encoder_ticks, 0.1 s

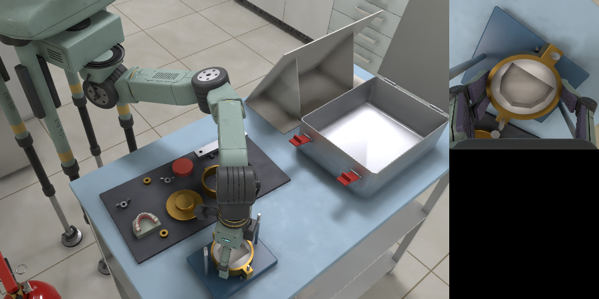R joints -12 105 88 67 77 98 113, 801 -236 42, 0 0 -100, 19 -98 0, 94. Torso joints 573. Base. Camera 1025 -643 862, -36 59 -72, 85 53 1
1909,3248,3045,2808,2921,3163,3337,94,573,0,0,2048

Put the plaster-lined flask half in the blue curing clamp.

1907,3246,3046,2812,2923,3160,3336,81,574,0,0,2048
